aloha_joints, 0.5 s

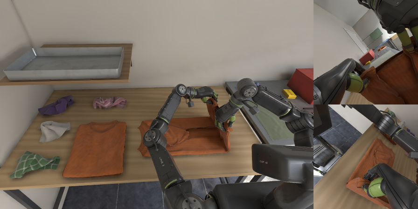R joints 102 21 -68 92 107 -101 -12, 401 -43 175, 0 -38 -93, 0 93 -38, 1, tips 15 44 122, 20 60 125, 4 60 125, -13 55 122, -28 57 109. L joints 84 20 -60 59 127 -60 -56, 593 -34 173, 7 -61 -79, -8 79 -61, 0, tips 16 -46 121, 20 -61 126, 4 -59 125, -12 -53 121, -28 -55 109. Torso joints 237. Base. Camera -120 337 777, 76 -6 -65, -6 -100 1
[1.458, 0.342, -1.045, 1.035, 2.218, -1.052, -0.970, 0.00, 0.016, -0.046, 0.121, 0.020, -0.061, 0.126, 0.004, -0.059, 0.125, -0.012, -0.053, 0.121, -0.028, -0.055, 0.109, 1.783, 0.368, -1.184, 1.613, 1.870, -1.763, -0.210, 0.01, 0.015, 0.044, 0.122, 0.020, 0.060, 0.125, 0.004, 0.060, 0.125, -0.013, 0.055, 0.122, -0.028, 0.057, 0.109, 0.237, 0.000, 0.000, 0.000]

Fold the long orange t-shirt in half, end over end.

[1.460, 0.340, -1.047, 1.036, 2.216, -1.049, -0.968, 0.00, 0.019, -0.067, 0.111, 0.020, -0.041, 0.118, 0.004, -0.050, 0.121, -0.013, -0.054, 0.122, -0.028, -0.055, 0.109, 1.783, 0.373, -1.183, 1.616, 1.871, -1.764, -0.211, 0.00, 0.019, 0.068, 0.110, 0.020, 0.044, 0.119, 0.004, 0.053, 0.122, -0.012, 0.056, 0.121, -0.028, 0.057, 0.109, 0.237, -0.001, 0.138, 0.003]
